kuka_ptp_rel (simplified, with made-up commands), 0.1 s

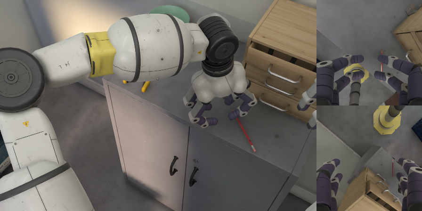R joints 132 17 -104 79 -51 97 122, 660 -84 249, 0 0 -100, -46 89 0, 202, tips 29 -117 235, 29 116 235, -29 116 235, -29 -116 235. L joints -45 144 55 103 -57 70 -8, 685 239 59, 9 -13 -99, 49 -86 15, 42, tips 29 38 217, 29 -29 211, -29 -29 211, -29 29 211. Torso joints 462. Camera 1 220 985, 57 19 -80, 29 -96 -2

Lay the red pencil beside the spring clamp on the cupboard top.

L: PTP_REL {A1 0.08, A2 1.26, A3 -0.17, A4 0.38, A5 0.30, A6 -1.19, A7 2.30}
L: GRIP(30.3)
L: SET_thumb({thumb_x 0.0, thumb_y -2.0, thumb_z 0.0})
L: SET_index({index_x 0.0, index_y 1.9, index_z 0.1})
L: SET_middle({middle_x 0.0, middle_y 1.9, middle_z 0.1})
L: SET_ring({ring_x 0.0, ring_y -2.0, ring_z -0.1})
